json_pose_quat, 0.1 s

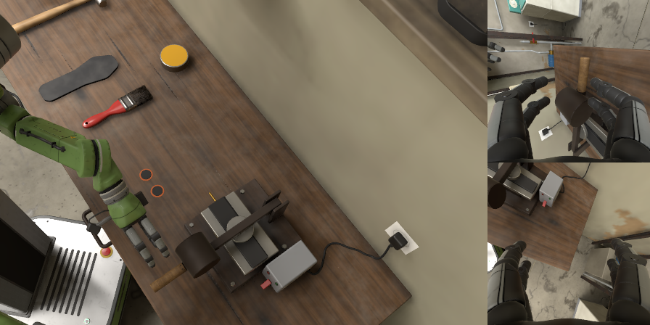R 625 -242 303, 46 33 -82, 87 -34 35, 126, tips 18 -74 147, 18 74 147, -18 74 147, -18 -74 147. L 410 -10 185, 60 -56 -57, -40 40 -82, 64, tips 18 40 146, 18 -40 146, -18 -39 146, -18 41 146. Camera 548 -253 1248, 3 43 -90, 98 15 10
{"right": {"position": [0.625, -0.242, 0.303], "rotation": [0.007, 0.764, 0.574, 0.296], "gripper": 0.126, "thumb": [0.018, -0.074, 0.147], "index": [0.018, 0.074, 0.147], "middle": [-0.018, 0.074, 0.147], "ring": [-0.018, -0.074, 0.147]}, "left": {"position": [0.410, -0.010, 0.185], "rotation": [0.190, -0.344, 0.816, -0.424], "gripper": 0.064, "thumb": [0.018, 0.040, 0.146], "index": [0.018, -0.040, 0.146], "middle": [-0.018, -0.039, 0.146], "ring": [-0.018, 0.041, 0.146]}}

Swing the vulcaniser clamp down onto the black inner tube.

{"right": {"rotation": [0.008, 0.763, 0.574, 0.296]}, "left": {"position": [0.409, -0.009, 0.197], "rotation": [0.190, -0.343, 0.816, -0.424], "gripper": 0.070, "thumb": [0.018, 0.043, 0.146], "index": [0.018, -0.043, 0.146], "middle": [-0.018, -0.043, 0.146], "ring": [-0.018, 0.044, 0.146]}}
